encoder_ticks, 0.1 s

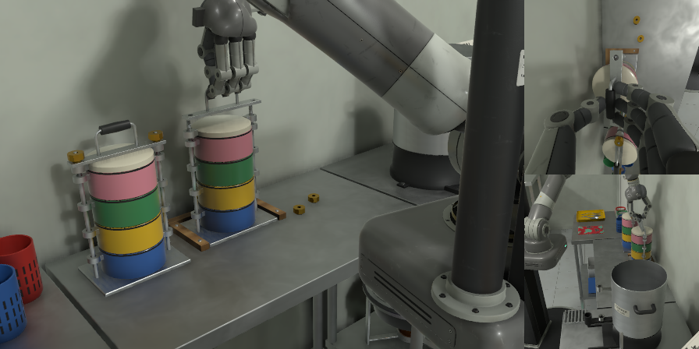R joints -82 51 -98 98 28 97 119, 582 199 310, 22 4 -98, -95 -20 -22, 12, tips 0 -20 175, 30 12 178, 0 15 177, -30 12 177. Torso joints 674. Camera -450 570 559, 85 -37 -38, -41 -91 -4
1120,2633,931,3160,2366,3147,3400,12,0,-20,175,30,12,178,0,15,177,-30,12,177,674

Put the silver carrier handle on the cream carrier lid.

1130,2637,936,3149,2368,3151,3407,0,0,2,165,30,-1,172,0,3,173,-30,0,172,674
